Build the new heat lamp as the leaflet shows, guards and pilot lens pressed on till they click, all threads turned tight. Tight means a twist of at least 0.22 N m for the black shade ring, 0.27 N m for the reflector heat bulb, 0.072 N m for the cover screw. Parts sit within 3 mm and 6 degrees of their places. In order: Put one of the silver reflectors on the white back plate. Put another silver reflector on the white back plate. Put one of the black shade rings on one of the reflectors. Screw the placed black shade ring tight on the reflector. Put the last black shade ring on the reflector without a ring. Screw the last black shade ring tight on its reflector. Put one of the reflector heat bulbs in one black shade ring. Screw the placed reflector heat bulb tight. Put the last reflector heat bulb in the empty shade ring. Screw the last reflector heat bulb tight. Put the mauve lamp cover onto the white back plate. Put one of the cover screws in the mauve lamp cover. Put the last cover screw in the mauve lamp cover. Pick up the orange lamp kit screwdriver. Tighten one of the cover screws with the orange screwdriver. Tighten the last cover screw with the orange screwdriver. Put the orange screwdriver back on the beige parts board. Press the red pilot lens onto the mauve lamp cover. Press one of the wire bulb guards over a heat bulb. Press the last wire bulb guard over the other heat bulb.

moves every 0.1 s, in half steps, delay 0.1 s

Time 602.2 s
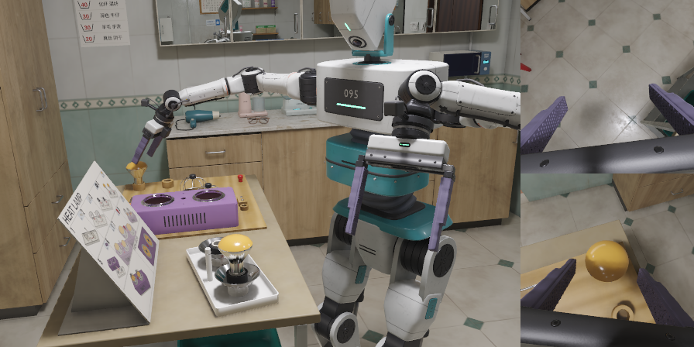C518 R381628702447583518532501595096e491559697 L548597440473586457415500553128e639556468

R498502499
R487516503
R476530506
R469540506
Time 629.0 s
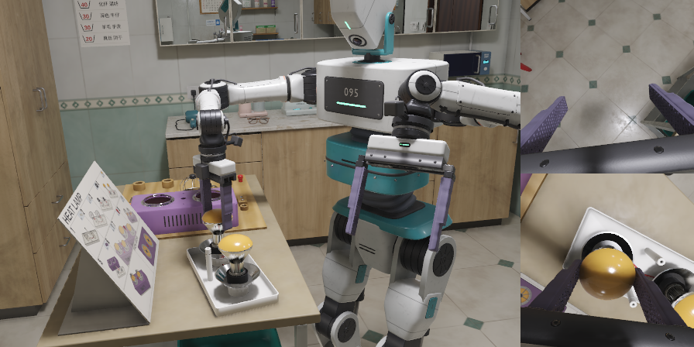C518 R465632549500600500544500410079e461561624 L548597440473586457415500553128e639555468

R500502500500608500500
R500502500500608500500e499498502
R500502500500608500500
R500502500500608500500
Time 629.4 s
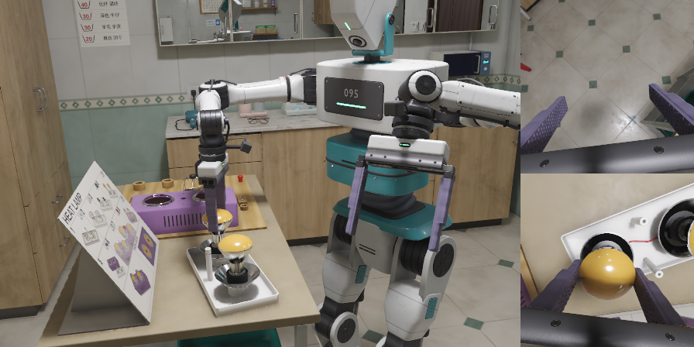C518 R465632549500600500464500407079e461561624 L548597440473586457415500553128e639556468

R500502500498606499500
R500502500500606500500
R500502500500608500500
R500502500499608502500e499494502
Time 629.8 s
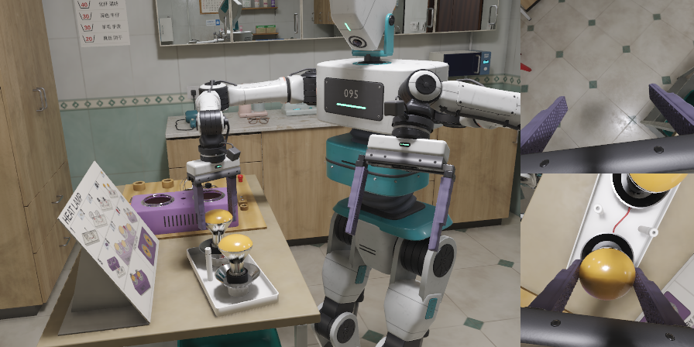C518 R465633549500600500407500463079e461561624 L548596440473586457415500553128e639556468

R500502500499608502500
R500502500499608502500
R500502500499608502500
R500502500499608502500
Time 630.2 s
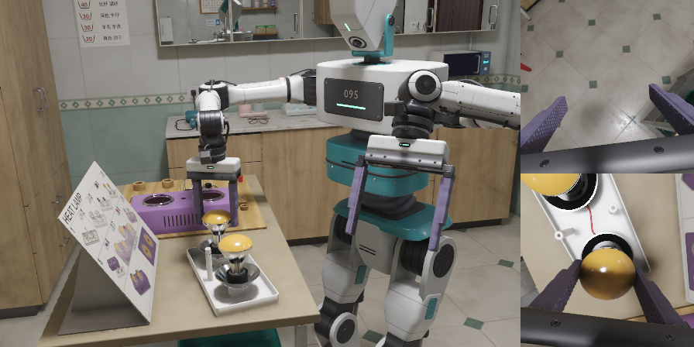C518 R465633549500600500406500534079e461561624 L548597440473586457415500553128e639556467

R500502500499608502500
R500502500499606502500
R502502501500606500500
R502502501500608500500
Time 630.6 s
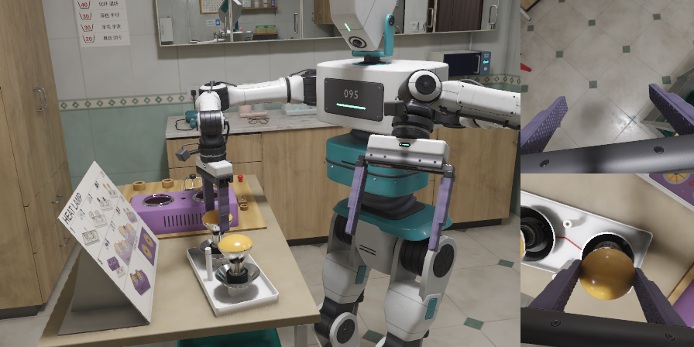C518 R465633549500600500471500596079e461562624 L548597440473586457415500553128e639556467

R502502501500608500500
R502502501500608500500e500498500
R502502501500608500500
R502502501500608500500
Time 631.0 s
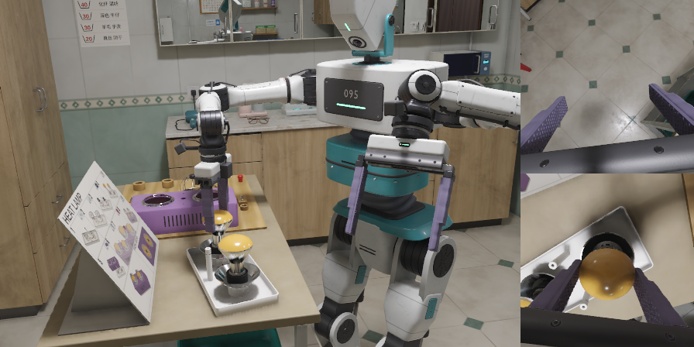C518 R465633549500600500551500586079e461562624 L548596440473586457415500553128e639556467

R502502499500604500500
R501502498500580500500
R501500498500550500500
R501500498500526500500
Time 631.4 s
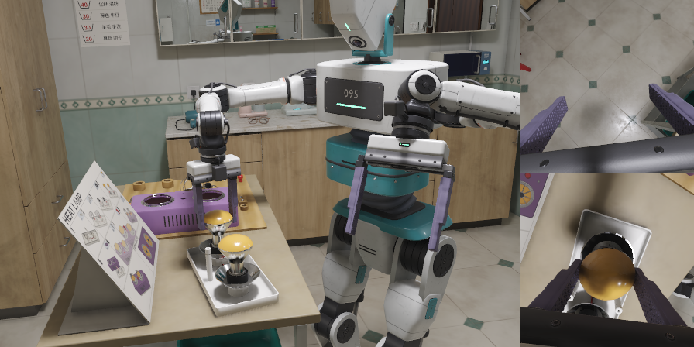C518 R465633549500600500591500541079e461563624 L548597440473586457415500553128e639556468

hold
hold
R501500498500500500510
hold
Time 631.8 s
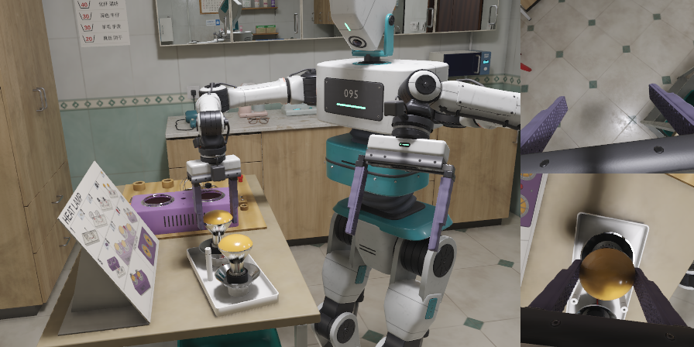C518 R465633549500600500593500537079e461563624 L548596440473586457415500553128e639556468

hold
R500500500
R499500502500496500500
R499500502500462500500
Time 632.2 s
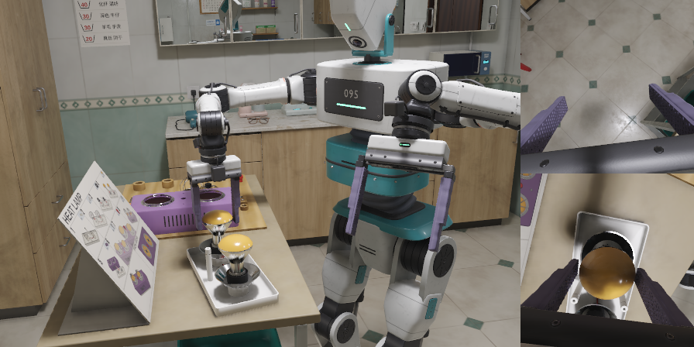C518 R465633549500600500592500539089e461563624 L548597440473586457415500553128e639556468

R500500500500420500500
R500500500500398500500
R500500500500394500500
R500500500500392500500e499492502
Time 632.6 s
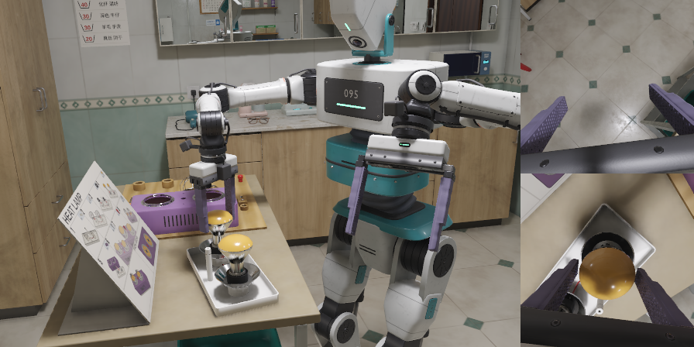C518 R465633549500600500545500589089e461563624 L548597440473586457415500553128e639556468

R500500500500392500500
R500500500500394500500
R500500500500394500500
R500500500500392500500
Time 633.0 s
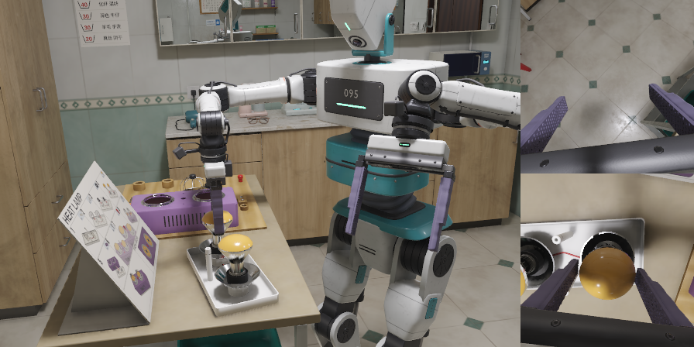C518 R465633549500600500475500597089e461562624 L548597440473586457415500553128e639556468

R500500500500392500500
R500500500500392500500
R500500500500392500500
R500500500500394500500e499492502
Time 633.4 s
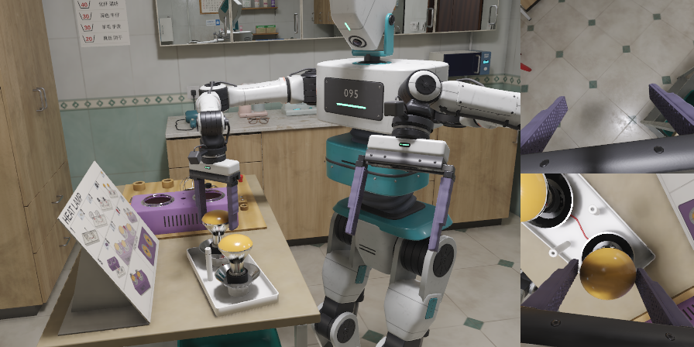C518 R465633549500600500412500547089e461562624 L548597440473586457415500553128e639556468

R498500499500394500500
R498500499500392500500
R500500500500392500500
R500500500500394500500
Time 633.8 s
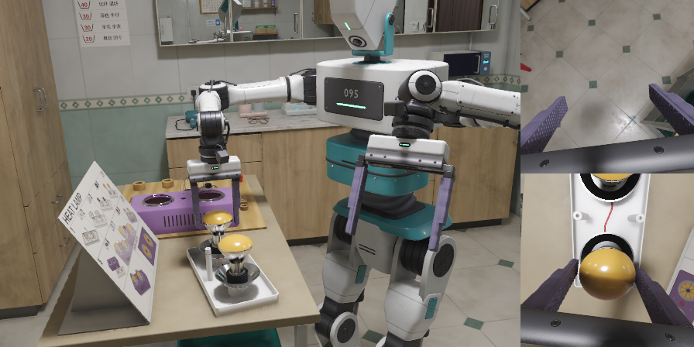C518 R465633549500600500406500467089e461561624 L548597440473586457415500553128e639556468

R500500500500394500500
R500500500500392500500
R500500500500392500500
R500500500500394500500
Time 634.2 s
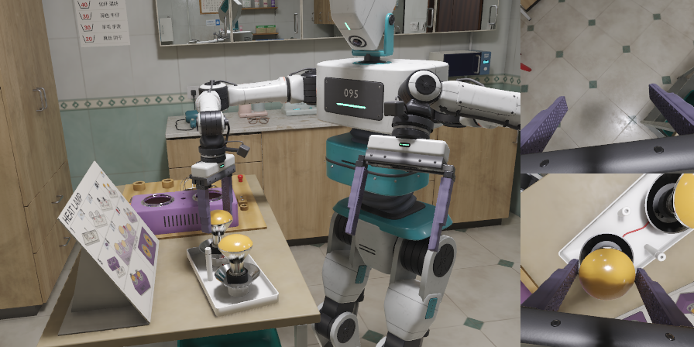C518 R465633549500600500461500408089e461561624 L548597440473586457415500553128e639556468

R500500500502394501500
R500500500502392501500e500494500
R500500500500392500500
R500500500500392500500
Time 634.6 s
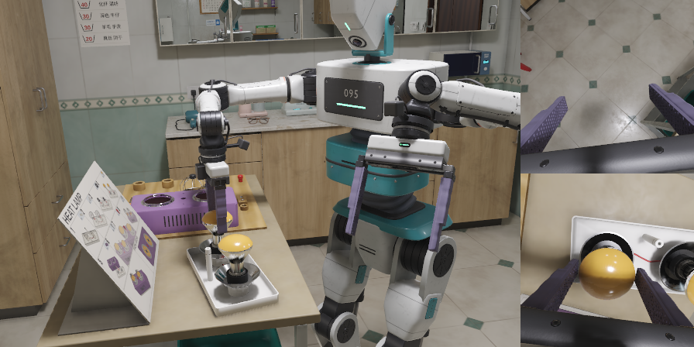C518 R465633549500600500550500413089e461561624 L548597440473586457415500553128e639556468

R500500500500394500500
R500500500500420500500
R500500500500450500500
R502500501502476501500
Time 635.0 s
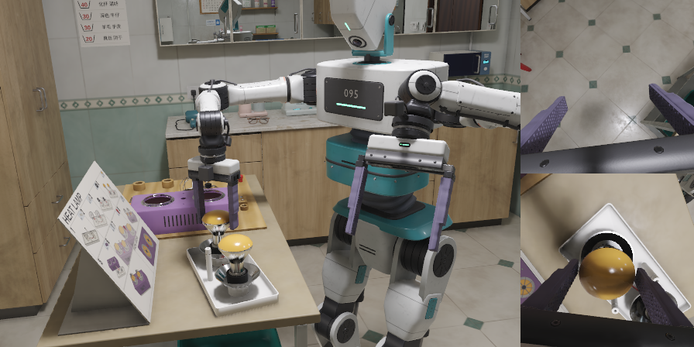C518 R465633549500600500591500458089e461561624 L548597440473586457415500553128e639556468

hold
R500500500500500500500
R498500499498500499485
hold
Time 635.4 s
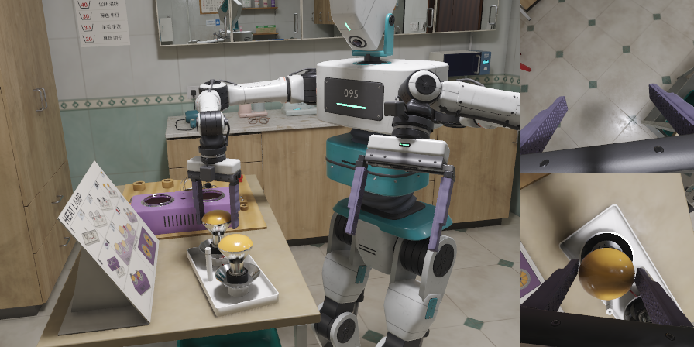C518 R465633549500600500592500461089e461561624 L548597440473586457415500553128e639556468

hold
hold
R502500501502504501500
R502500501500536500500
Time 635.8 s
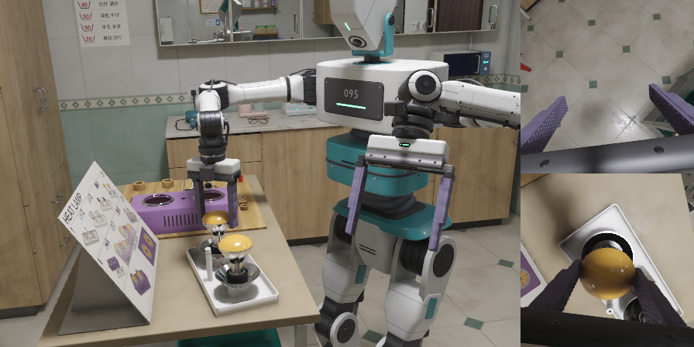C518 R465633549500600500592500461079e461561624 L548597440473586457415500553128e639556468

R500502500500576500493
R500502500500596500500e500496500
R502502501500600500504
R502502501500600500500
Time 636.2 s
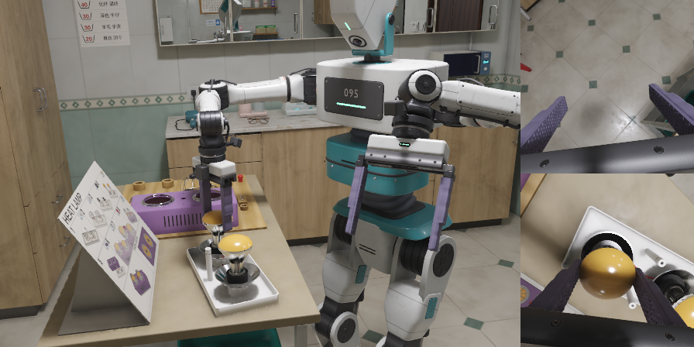C518 R465633549500600500556500417079e461561624 L548596440473586457415500553128e639556468

R502502501500602500500
R502502501500602500500
R502502501500600500500
R502502501500600500500
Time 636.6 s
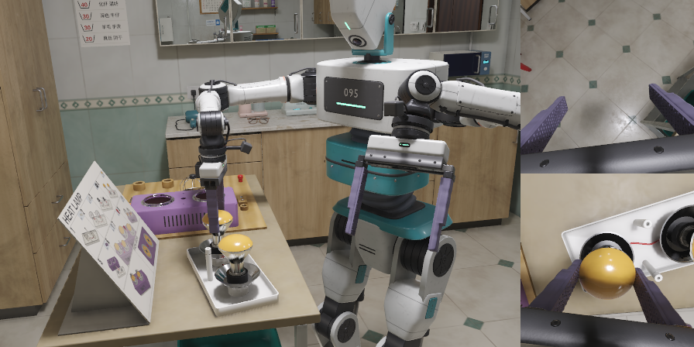C518 R465633549500600500482500402079e461561624 L548597440473586457415500553128e639556468

R502502499500602500500e500498500
R502502499500602500500
R501502498500600500500
R501502498498600499500
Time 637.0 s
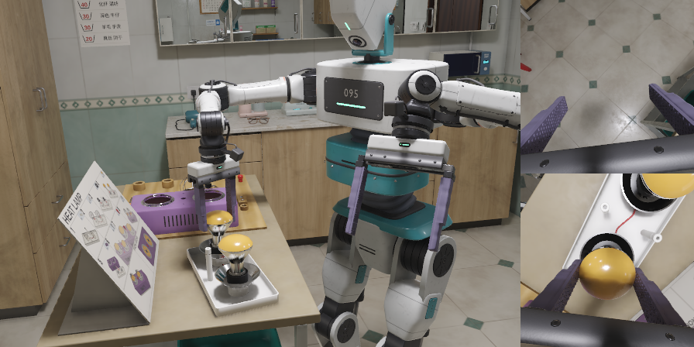C518 R465633549499600500418500443079e461561624 L548597440473586457415500553128e639556468

R501502498498602499500
R501502498498602499500
R501502498500602500500e500498500
R501502498500602500500
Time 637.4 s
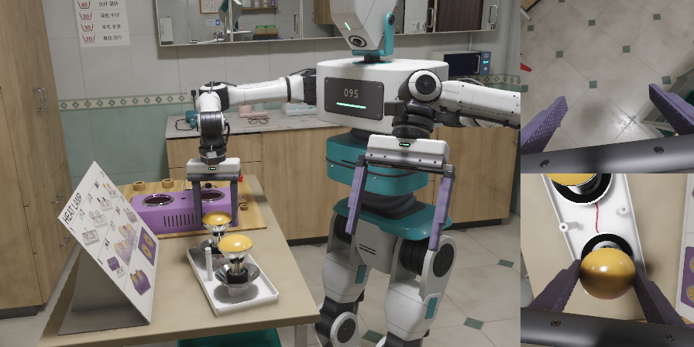C518 R465633549500600500401500517079e461562624 L548596440473586457415500553128e639556468

R501502498498600499500
R501502498498600499500
R501502498500602500500
R501502498500602500500
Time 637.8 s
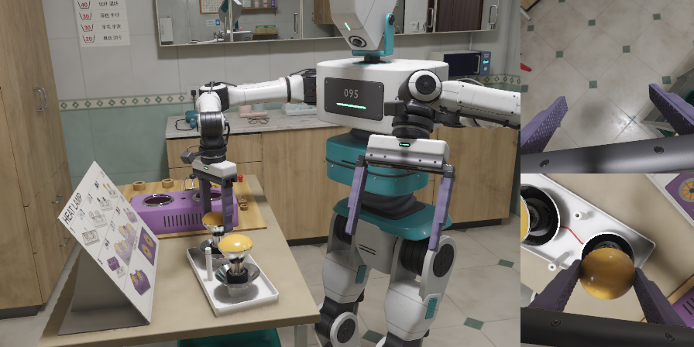C518 R465634549500600500450500587079e461562624 L548596440473586457415500553128e639556468

R500502500498600499500
R500502500498600499500e499500502
R500502500500602500500
R500502500498602499500
